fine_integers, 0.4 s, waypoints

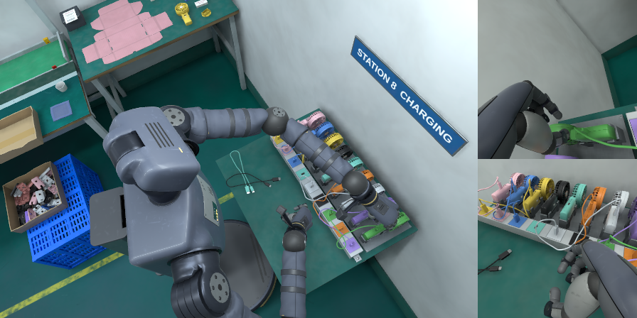R 359 17 86, -29 50 -81, 94 32 -14, 13, tips 17 27 106, 18 66 108, 6 44 74, -10 40 66, -22 40 59. L 627 -126 155, 20 -5 -98, -55 82 -15, 8, tips 15 -30 125, 15 -63 126, 7 -43 75, -10 -40 66, -22 -39 59. Base. Camera 234 -307 1224, -1 47 -88, 96 -25 -14
35939,1691,8625,-15312,-20429,-3164,1282,1723,2713,10593,1764,6607,10750,642,4384,7371,-972,4000,6576,-2173,3957,5917,62725,-12616,15547,-8715,28236,-1544,800,1517,-3037,12458,1519,-6324,12575,652,-4348,7467,-1012,-4038,6609,-2167,-3892,5947,0,0,0

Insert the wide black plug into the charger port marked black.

36211,6339,8105,-11955,-22061,-1919,1247,1717,2697,10593,1824,6593,10791,642,4381,7332,-974,3992,6573,-2158,3959,5925,61137,-8878,18580,-8723,28255,-1536,836,1460,-2972,12464,1556,-6374,12533,643,-4403,7541,-1014,-3997,6648,-2141,-3868,5955,-2,-1,1
